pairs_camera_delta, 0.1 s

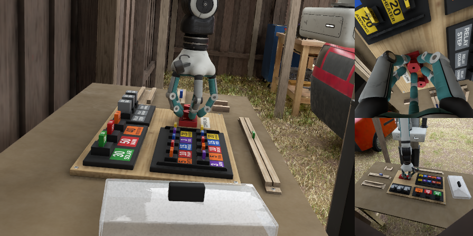R 28 -18 1012, -9 96 27, -26 -28 92, 36, tips 0 -27 146, 25 -8 146, 15 21 146, -15 21 146, -26 -8 146. Base. Camera 1153, 8 -96 -26

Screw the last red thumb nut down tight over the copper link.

position x=+0 y=+0 z=+0 rotation rx=+2.3 ry=-25.4 rz=-7.0 grip=+1 thumb thumb_x=+0 thumb_y=+0 thumb_z=+0 index index_x=+1 index_y=+0 index_z=-1 middle middle_x=+0 middle_y=+0 middle_z=+0 ring ring_x=+0 ring_y=+0 ring_z=-1 little little_x=-1 little_y=+0 little_z=+0 | base forward=+0 left=+0 turn_left=+0.0
